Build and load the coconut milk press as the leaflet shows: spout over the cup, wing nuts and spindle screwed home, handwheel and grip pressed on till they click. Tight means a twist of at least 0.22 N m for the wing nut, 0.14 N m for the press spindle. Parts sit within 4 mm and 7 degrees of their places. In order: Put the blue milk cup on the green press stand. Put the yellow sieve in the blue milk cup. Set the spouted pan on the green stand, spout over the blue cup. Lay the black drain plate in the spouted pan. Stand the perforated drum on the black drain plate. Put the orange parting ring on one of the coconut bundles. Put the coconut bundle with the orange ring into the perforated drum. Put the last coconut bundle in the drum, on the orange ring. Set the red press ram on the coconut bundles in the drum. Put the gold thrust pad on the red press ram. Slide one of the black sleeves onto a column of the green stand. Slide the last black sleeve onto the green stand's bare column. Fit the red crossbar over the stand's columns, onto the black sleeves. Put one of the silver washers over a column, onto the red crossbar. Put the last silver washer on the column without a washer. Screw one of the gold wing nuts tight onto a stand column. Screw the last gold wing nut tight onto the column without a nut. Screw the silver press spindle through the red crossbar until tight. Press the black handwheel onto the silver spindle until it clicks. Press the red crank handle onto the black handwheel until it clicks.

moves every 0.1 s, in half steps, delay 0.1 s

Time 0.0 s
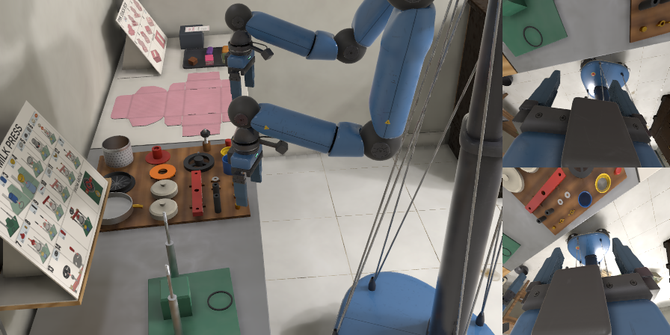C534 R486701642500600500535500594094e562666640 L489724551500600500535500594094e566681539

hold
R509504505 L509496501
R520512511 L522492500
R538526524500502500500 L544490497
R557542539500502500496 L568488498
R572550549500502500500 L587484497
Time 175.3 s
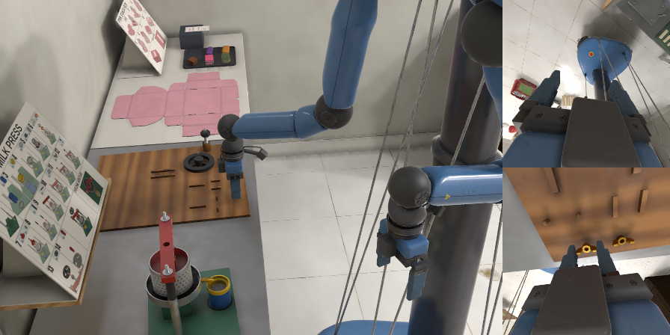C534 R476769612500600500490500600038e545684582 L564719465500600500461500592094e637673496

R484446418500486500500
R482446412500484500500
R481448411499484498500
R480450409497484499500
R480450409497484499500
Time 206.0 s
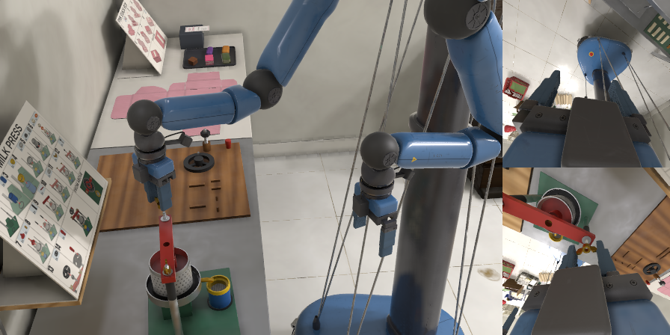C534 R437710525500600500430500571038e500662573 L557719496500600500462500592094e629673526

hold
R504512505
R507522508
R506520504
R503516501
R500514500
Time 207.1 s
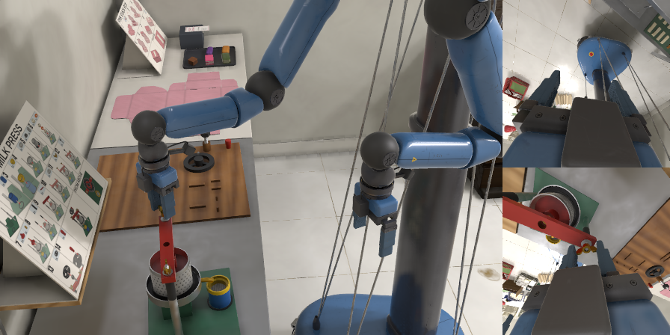C534 R438717526500600500430500571038e501664574 L556719496500600500462500592094e629673526

R500502500
hold
hold
R500500500498546501500
R500500500498592501500
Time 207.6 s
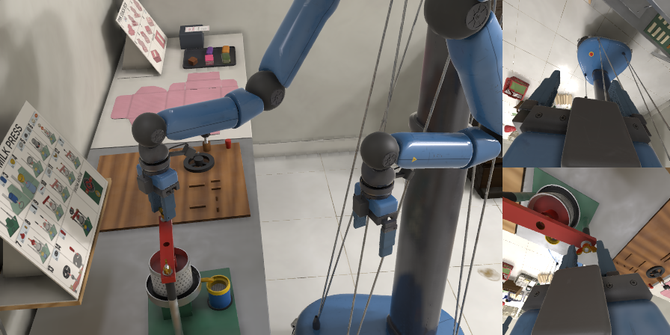C534 R438718526500600500430500571038e501664574 L557719496500600500462500592094e629673526

R499500498500608500500
R499500498500608500500
R499500498498608501500
R499500498498610501500
R501500497498610501500
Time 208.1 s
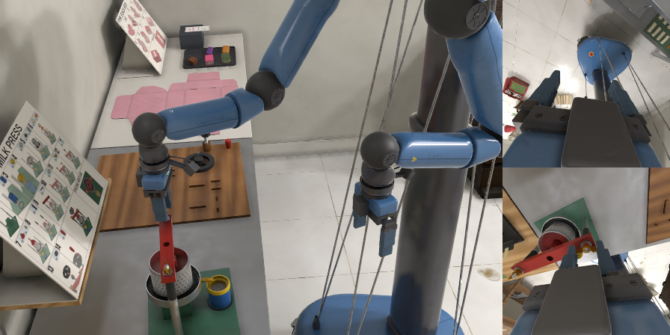C534 R438718526500600500518500598038e501664574 L557719496500600500462500592094e629673526

R501500497498608501500
R501500497498608501500
R499500498498606501500
R498500496498586501500
R498500496498560501512
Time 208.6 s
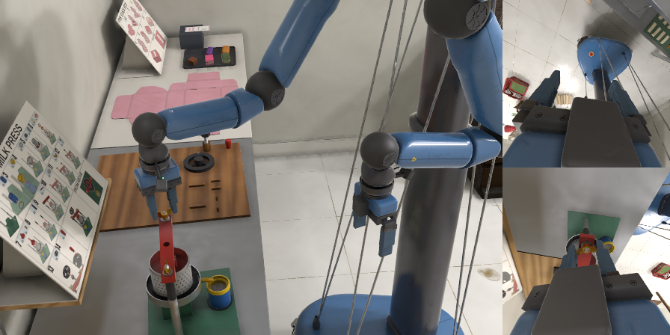C534 R438718527500600500593500536038e501664574 L556719496500600500462500592094e629673526

R498500496498532501500
hold
hold
hold
hold
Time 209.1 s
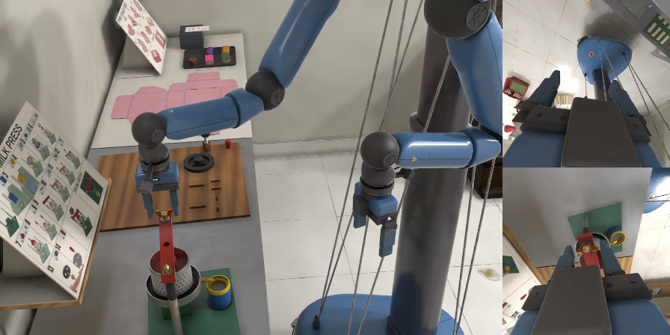C534 R438718526500600500600500508050e501664574 L557719496500600500462500592094e629673526

hold
hold
hold
R502496484
R507494469
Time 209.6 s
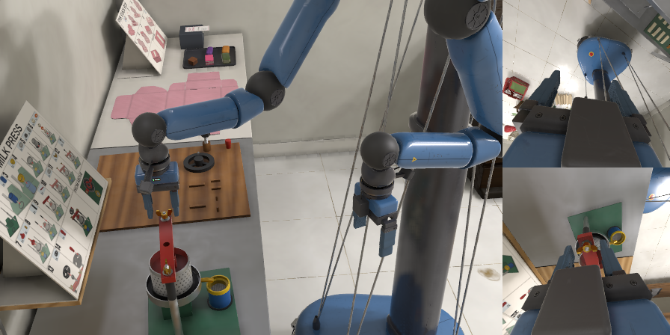C534 R438718526500600500600500508050e501664574 L557719496500600500462500592094e629673526

R515494468
R521498483
R512498514
R501500545
R503500559
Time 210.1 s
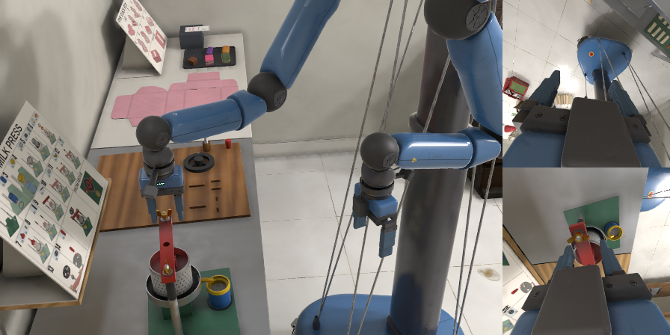C534 R441717522500600500600500508050e503664573 L557719496500600500462500592094e629673526

R511500558
R522500543
R532500521
R537502496
R536502472
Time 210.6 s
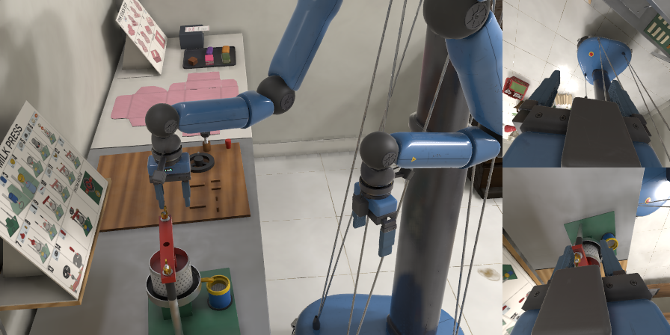C534 R445717534500600499600500508051e509671581 L556719496500600500462500592094e629673526

R526500453502500499500
R511500443
R494500444
R477498453
R465498478
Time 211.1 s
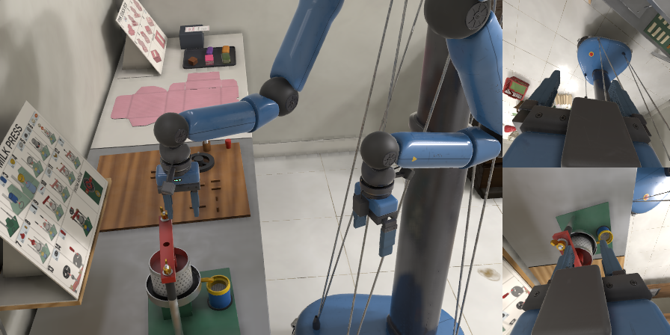C534 R449718523500600500600500508050e509669575 L557719496500600500462500592094e629673526

R462500502
R466500529
R476500547
R492500555
R508500557
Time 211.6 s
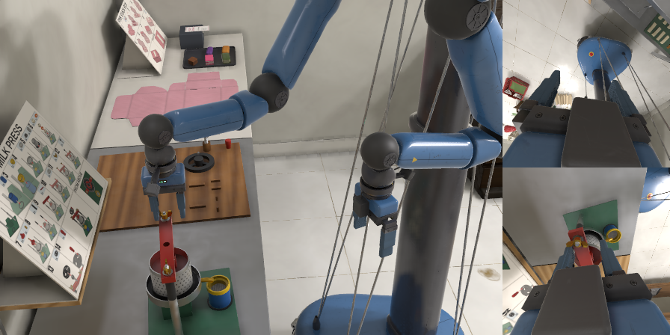C534 R441718525500600500600500508050e504666574 L557719496500600500462500592094e629673526

R522500543
R533500523
R538500498
R536500472
R526500453
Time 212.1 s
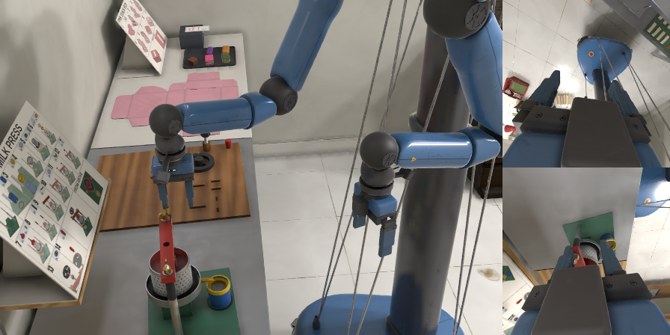C534 R447718533499600500600501508051e510672581 L556719496500600500462500592094e629673526

R511500443
R494500444
R477500453
R468500479
R462498502
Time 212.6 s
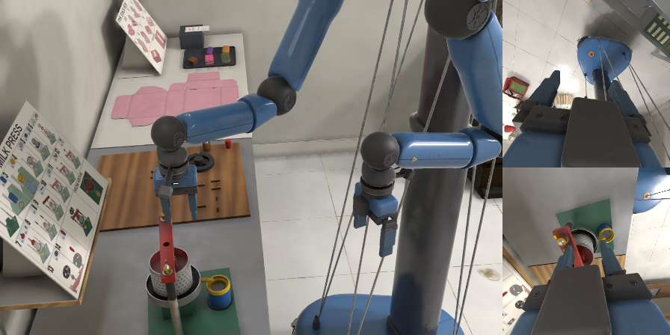C534 R448718521500600501600500508050e507667573 L557719496500600500462500592094e629673526

R466498527
R474498547
R490500556
R508500557
R524500544
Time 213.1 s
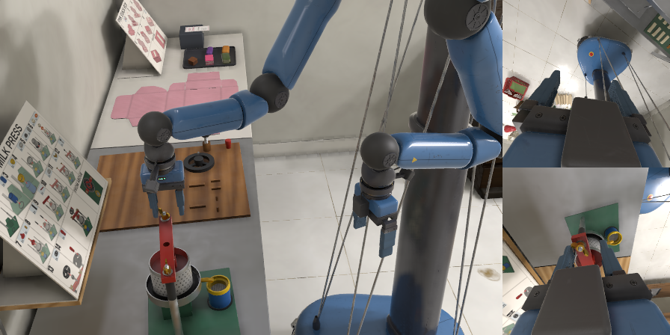C534 R441718528500600500600500508050e504667576 L556719496500600500462500592094e629673526

R533500523
R537502496
R536502472
R526502453
R511500442
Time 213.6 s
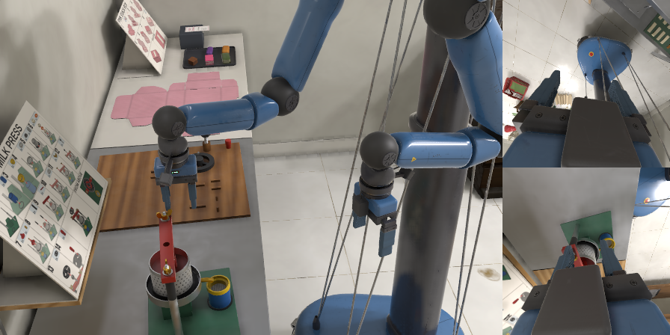C534 R448718532499600500600501508051e511672580 L556719496500600500462500592094e629673526

R494498444
R477498455
R466500479
R460500503
R455500527
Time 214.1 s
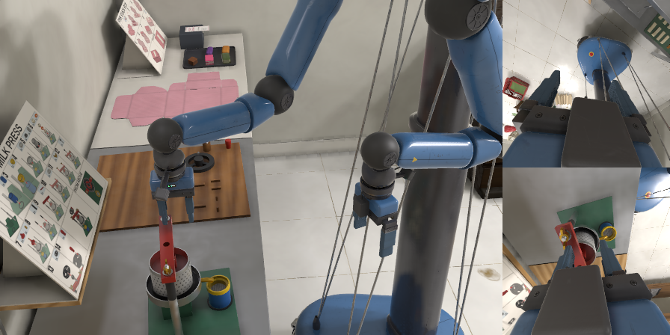C534 R446718520500600501600500508050e506666572 L557719496500600500462500592094e629673526

R456498540
R472498531
R490500513
hold
hold
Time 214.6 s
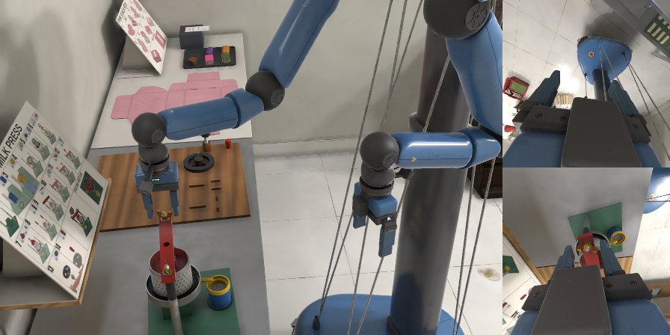C534 R437718526500600500600500508050e501664574 L556719496500600500462500592094e629673526

hold
hold
R502500499
hold
hold
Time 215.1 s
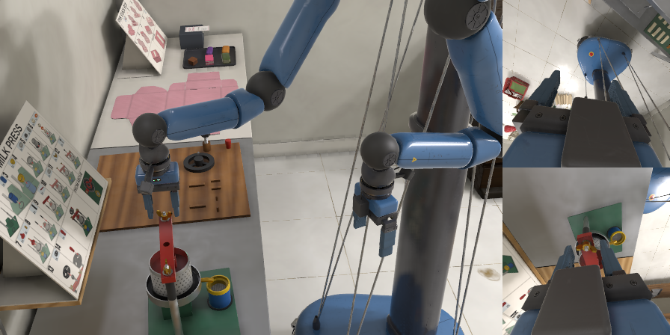C534 R438719526500600500600500508050e502664574 L557719496500600500462500592094e629673526

R500500500
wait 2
R500500500500456500500
R500500500500410500500
R500502500500394500500
R500502500500392500500
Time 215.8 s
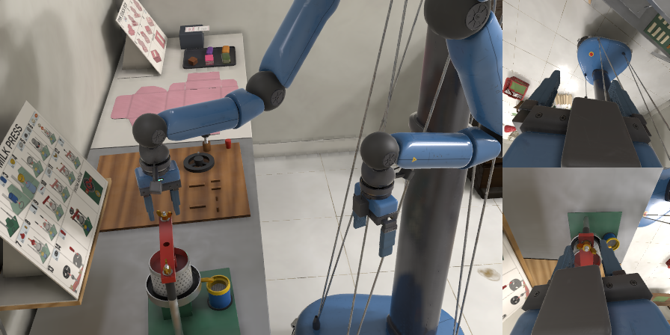C534 R438719526500600500592500540050e502664574 L556719496500600500462500592094e629673526

R500502500500392500500
R500500500500392500500
R500500500500392500500
R500500500500394500500
R500502500500394500500
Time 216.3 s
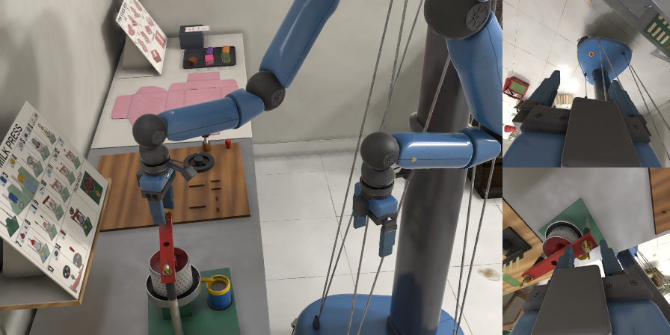C534 R438719526500600500513500599050e502664574 L557719496500600500462500592094e629673526

R500502500501392502500
R500502500501392502500
R502500499502394499500
R501500502502394499500
R500500500500392500500
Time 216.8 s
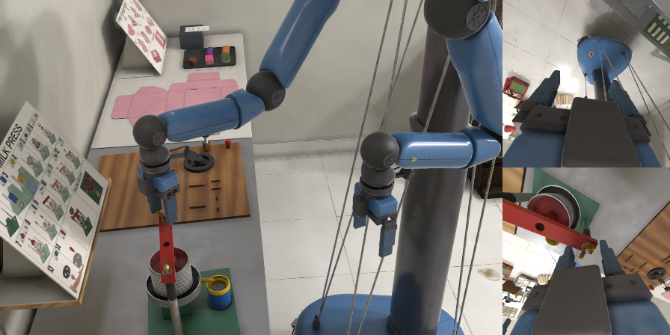C534 R438720526500600500423500564050e502664574 L557719496500600500462500592094e629673526

R500502500500392500500
R500502500500392500500
R500502500500394500500
R500500500500394500500
R500500500500392500500
